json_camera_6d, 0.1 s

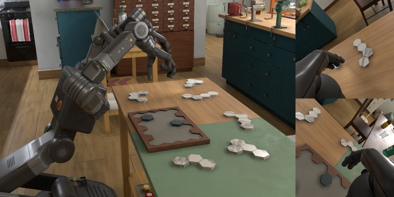R 51 -92 1431, 2 94 34, 92 -15 37, 73, tips 15 2 124, 24 89 126, 6 91 125, -10 40 66, -21 39 60. L 55 -210 1739, 2 94 34, -92 15 -35, 96, tips 15 12 123, 21 -106 124, 4 -106 125, -13 -107 122, -28 -104 102. Base. Camera 640, -3 -94 -34
{"right": {"position": [0.051, -0.092, 1.431], "rotation": [-0.398, -0.308, 0.864, 0.917, -0.154, 0.367], "gripper": 0.073, "thumb": [0.015, 0.002, 0.124], "index": [0.024, 0.089, 0.126], "middle": [0.006, 0.091, 0.125], "ring": [-0.010, 0.040, 0.066], "little": [-0.021, 0.039, 0.060]}, "left": {"position": [0.055, -0.210, 1.739], "rotation": [0.382, 0.309, -0.871, -0.924, 0.153, -0.351], "gripper": 0.096, "thumb": [0.015, 0.012, 0.123], "index": [0.021, -0.106, 0.124], "middle": [0.004, -0.106, 0.125], "ring": [-0.013, -0.107, 0.122], "little": [-0.028, -0.104, 0.102]}, "base": [0.000, 0.000, 0.000]}

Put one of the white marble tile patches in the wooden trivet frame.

{"right": {"position": [0.105, -0.072, 1.443], "rotation": [-0.409, -0.303, 0.861, 0.912, -0.164, 0.375], "gripper": 0.067, "thumb": [0.015, 0.007, 0.124], "index": [0.024, 0.087, 0.126], "middle": [0.006, 0.088, 0.125], "ring": [-0.010, 0.040, 0.067], "little": [-0.021, 0.038, 0.060]}, "left": {"position": [0.055, -0.210, 1.739], "rotation": [0.382, 0.309, -0.871, -0.924, 0.153, -0.350], "gripper": 0.096, "thumb": [0.015, 0.012, 0.123], "index": [0.021, -0.106, 0.124], "middle": [0.004, -0.106, 0.125], "ring": [-0.013, -0.107, 0.122], "little": [-0.028, -0.104, 0.102]}, "base": [0.000, 0.000, 0.000]}
